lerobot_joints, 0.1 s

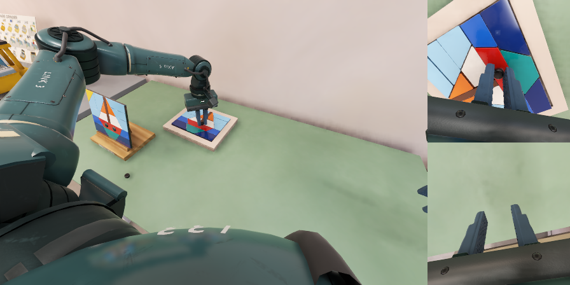R joints 111 59 -108 107 -80 87 -41, 440 -281 141, 0 0 -100, 100 -4 0, 35. L joints 103 48 -119 81 -78 73 -104, 528 323 54, 0 0 -100, -72 69 0, 14. Torso joints 352. Base. Head 29 46. Camera 100 38 461, 61 33 -72, 48 -88 0
{"right_j1.pos": 110.7, "right_j2.pos": 58.6, "right_j3.pos": -108.2, "right_j4.pos": 106.8, "right_j5.pos": -79.9, "right_j6.pos": 86.5, "right_j7.pos": -41.2, "right_grip.pos": 32, "left_j1.pos": 103.1, "left_j2.pos": 47.7, "left_j3.pos": -118.9, "left_j4.pos": 81.2, "left_j5.pos": -78.1, "left_j6.pos": 72.9, "left_j7.pos": -104.1, "left_grip.pos": 13, "t1.pos": 351.7, "forward.pos": 0.0, "left.pos": 0.0, "turn_left.pos": 0.0, "pan.pos": 28.5, "tilt.pos": 45.8}

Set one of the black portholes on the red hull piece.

{"right_j1.pos": 110.7, "right_j2.pos": 58.6, "right_j3.pos": -108.2, "right_j4.pos": 106.8, "right_j5.pos": -79.9, "right_j6.pos": 86.5, "right_j7.pos": -41.2, "right_grip.pos": 32, "left_j1.pos": 102.8, "left_j2.pos": 47.7, "left_j3.pos": -119.0, "left_j4.pos": 81.4, "left_j5.pos": -78.2, "left_j6.pos": 72.6, "left_j7.pos": -103.9, "left_grip.pos": 7, "t1.pos": 351.6, "forward.pos": 0.0, "left.pos": 0.1, "turn_left.pos": 0.0, "pan.pos": 28.4, "tilt.pos": 45.8}
